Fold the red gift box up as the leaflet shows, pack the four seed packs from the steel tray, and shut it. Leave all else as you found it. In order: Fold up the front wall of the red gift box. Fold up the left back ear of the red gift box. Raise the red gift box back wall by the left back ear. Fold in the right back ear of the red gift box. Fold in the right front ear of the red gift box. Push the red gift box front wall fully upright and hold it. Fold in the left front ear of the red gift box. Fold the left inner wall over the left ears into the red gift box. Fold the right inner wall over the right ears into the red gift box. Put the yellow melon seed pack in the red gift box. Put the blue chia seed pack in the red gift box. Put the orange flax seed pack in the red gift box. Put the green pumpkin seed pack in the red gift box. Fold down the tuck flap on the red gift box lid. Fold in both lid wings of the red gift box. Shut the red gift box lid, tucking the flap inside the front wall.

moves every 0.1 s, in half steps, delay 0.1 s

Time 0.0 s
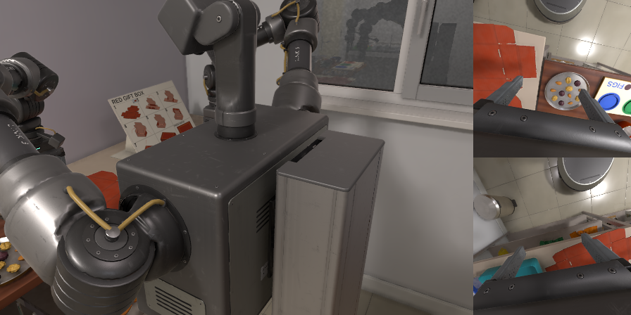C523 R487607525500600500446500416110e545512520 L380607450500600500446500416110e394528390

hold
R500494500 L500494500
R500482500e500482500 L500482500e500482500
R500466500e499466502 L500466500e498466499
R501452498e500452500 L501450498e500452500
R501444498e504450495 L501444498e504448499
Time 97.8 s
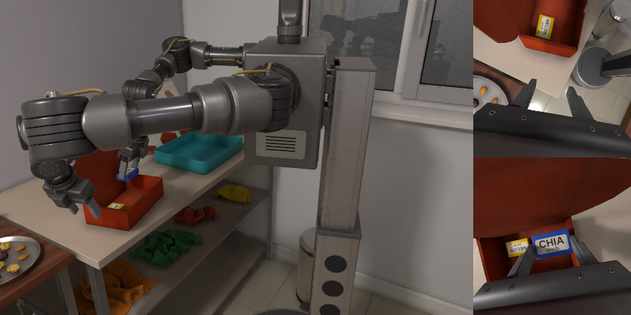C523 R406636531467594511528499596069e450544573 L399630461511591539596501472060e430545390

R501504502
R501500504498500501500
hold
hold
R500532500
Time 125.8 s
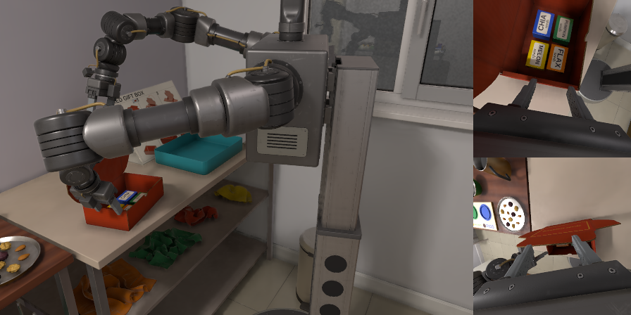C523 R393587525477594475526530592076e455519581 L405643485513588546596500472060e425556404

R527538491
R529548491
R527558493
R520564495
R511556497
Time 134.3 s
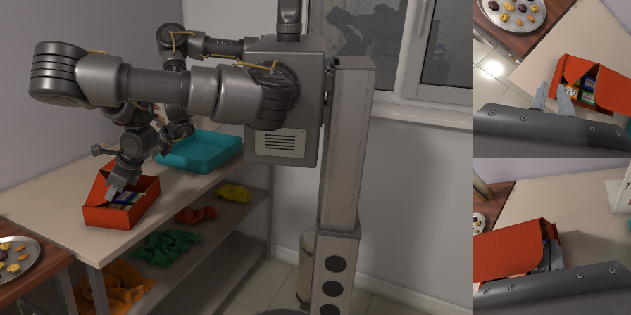C523 R417627539427566517524502597001e449532562 L411623475451584522508479597021e423528415

R503502503 L489446503530466444500
L489452503529464446531
L491456512520456450500
L496462524509450453500
L500464537502446455500
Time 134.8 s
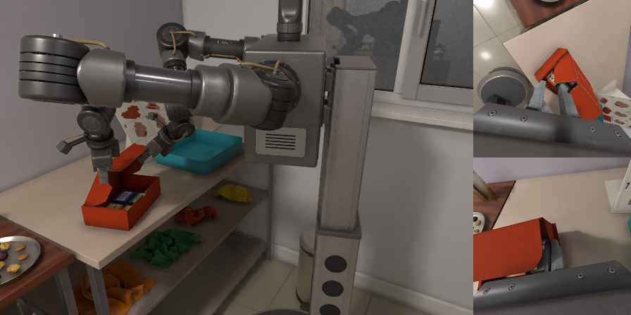C523 R417626539427567517524501597001e449532561 L408609477486593534457464583041e429522399

L499470543500446456500
L499476548500446456500
L501484556500444456500
L506496578493446457500
L507508602489448458500e478514618
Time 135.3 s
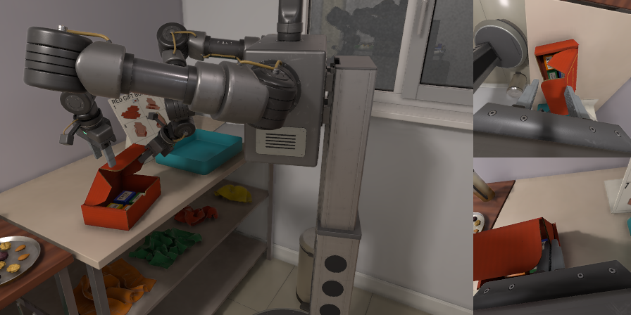C523 R417627540427567517524501597001e449532561 L408603488506594532417487554052e426522409

L511528611487454463500
L510542594491462473500
L507544552496478484500
L502534515
L499520496
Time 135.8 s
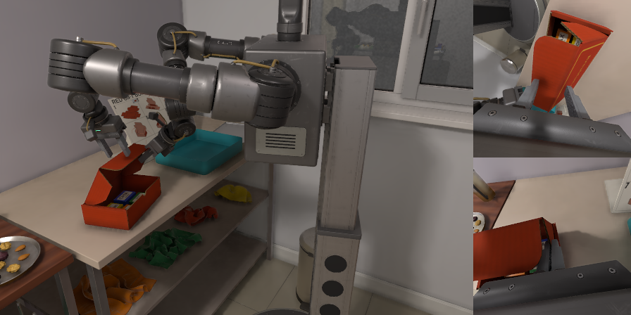C523 R417626540427567516523502597001e450532561 L409611511522593530403516520052e421531435

L499512496
L500506500
hold
hold
R502502501498500499519
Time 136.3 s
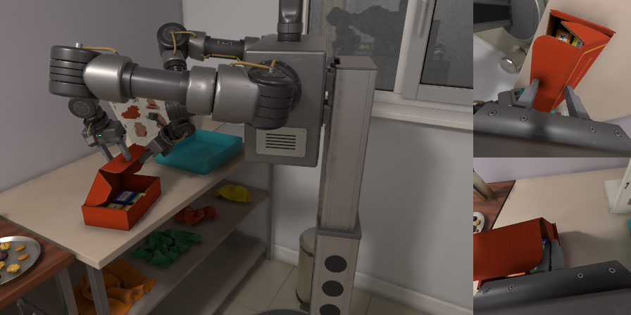C523 R417627540427566517524501597001e449532561 L409613510522593530403516520052e421532435

hold
R500500500
hold
hold
R513504497499500498500
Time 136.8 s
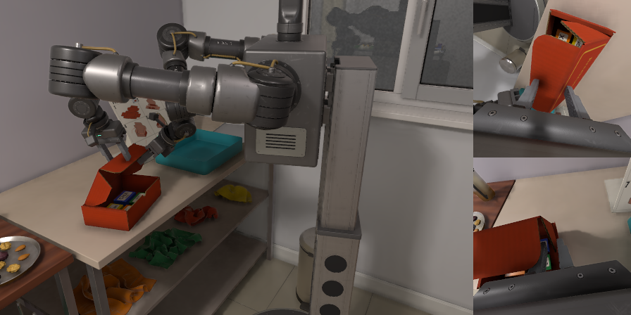C523 R417627540427567516524502597020e449533561 L409613511522593530403516520052e421532435

R537514494498500493500e500498471
R548512513492498485500e503486526
R539498548483494479500e519470636
R530482581477494471530 L504506501499500504500
R533470598476492460500 L510516503502500517500
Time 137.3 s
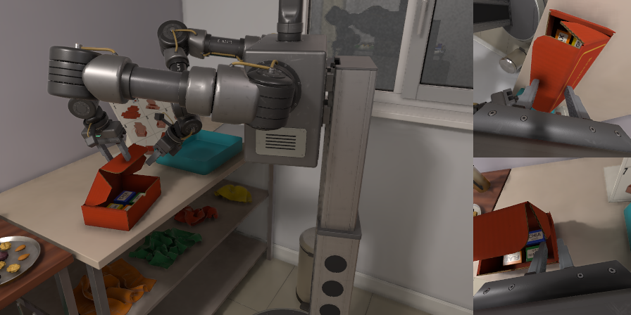C523 R426628545435575510522506597020e453528582 L409613510521593531403515520052e421532434

R542462603476492452500 L518526501505500528500
R547456600475490448500 L526532497508500533500
R543458584478490452500 L526536495508502533500
R526474551487494472500 L518536495508502533500
L514540495508500533500
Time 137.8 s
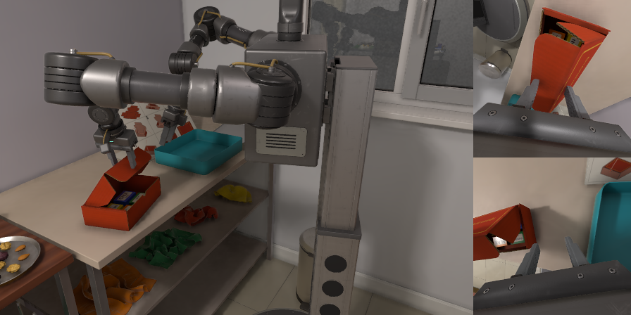C523 R435620567467594492520516597050e477521621 L413618510499594534402492520052e421534428

R498500501499500498500 L509544496509500534500e498526491
L507546498509500529500e499530498
L505546497504500522500e497538503
L502548499502500515497e498546501
R498502501 L500550500503500513509e499544502
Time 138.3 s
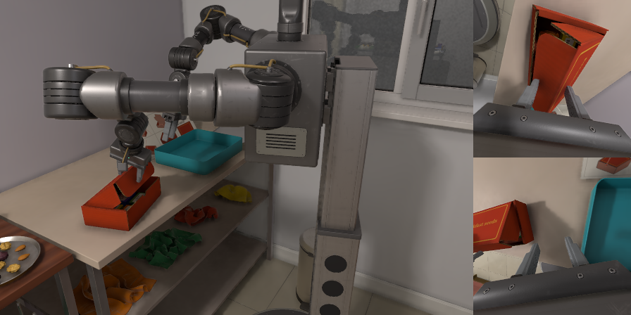C523 R436618569471595489520517596050e480521624 L416628509475588540408465519052e420541426

L504548499502500509516
L514538495501500498500
L520526495497500487519
L522524496495500482500
L520526495495500480500
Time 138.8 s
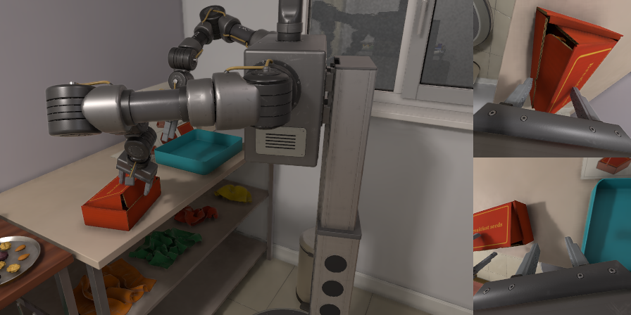C523 R436619570471595489520517596050e480521624 L418636509472587541409462519076e420549426

L518528497495500480500
L513528497497502482500
L509528498
L507526498
L504520499499500498500
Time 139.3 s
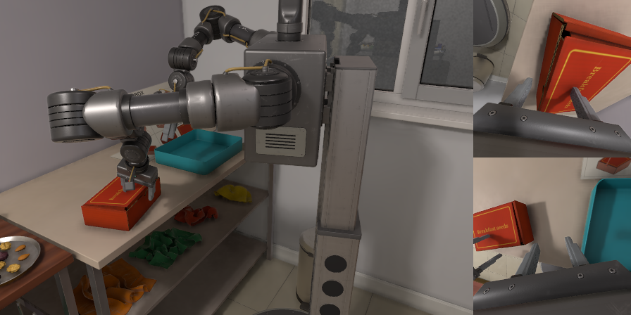C523 R436619570471595489520517596050e480521624 L421642508483591538405474520076e420553426

L504516499
hold
hold
L504494499
L505476495
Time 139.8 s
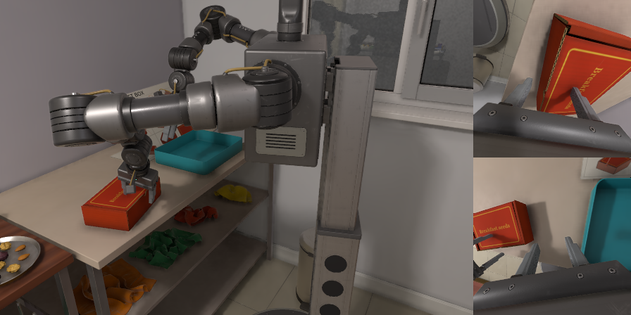C523 R436619570471595489520517596050e480521624 L421644508482591538406473519076e421554427

L507440483e498450483
L511414461497500497500e500422469
L513420429492498498500e505420452
L512442404486498498500
L510460389485496496500
